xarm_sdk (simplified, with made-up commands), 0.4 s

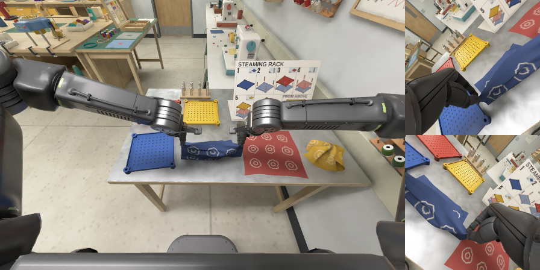R 452 -141 137, -18 -1 -98, 98 5 -18, 0, tips 8 32 105, 14 42 105, 5 38 53, -8 36 47, -18 35 43. L 453 73 136, -17 1 -99, -98 5 17, 0, tips 13 -33 105, 14 -44 106, 5 -38 52, -9 -36 47, -18 -35 43. Base. Head 0 50. Camera 131 0 566, 64 0 -77, 0 -100 0
right.set_servo_cartesian([452.3, -141.0, 136.6, -169.8, 0.1, 93.1])
right.set_gripper_position(0)
right.move_thumb(7.7, 32.4, 104.6)
right.move_index(14.5, 41.6, 105.1)
right.move_middle(5.1, 38.0, 52.5)
right.move_ring(-8.4, 36.1, 47.1)
right.move_little(-18.0, 34.8, 42.6)
left.set_servo_cartesian([452.6, 72.9, 135.6, 170.2, 0.1, -93.0])
left.set_gripper_position(0)
left.move_thumb(12.9, -33.0, 104.9)
left.move_index(13.9, -43.6, 105.6)
left.move_middle(5.1, -38.0, 52.4)
left.move_ring(-8.9, -35.9, 47.2)
left.move_little(-18.3, -34.7, 42.9)
base.move(0.0, 0.0, 0.0)
head.move(0.1, 50.1)

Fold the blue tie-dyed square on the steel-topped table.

right.set_servo_cartesian([435.3, -140.6, 111.0, -167.6, 0.0, 93.1])
right.set_gripper_position(4)
right.move_thumb(13.9, 47.9, 99.4)
right.move_index(17.2, 28.2, 98.8)
right.move_middle(5.1, 38.1, 52.5)
right.move_ring(-8.5, 35.7, 46.6)
right.move_little(-17.4, 34.0, 43.2)
left.set_servo_cartesian([435.4, 72.0, 110.2, 168.1, -0.1, -93.0])
left.set_gripper_position(4)
left.move_thumb(14.3, -47.4, 99.1)
left.move_index(17.1, -29.2, 99.6)
left.move_middle(5.1, -37.5, 52.7)
left.move_ring(-9.1, -36.2, 47.1)
left.move_little(-17.7, -34.0, 43.5)
base.move(-0.1, 0.0, 0.0)
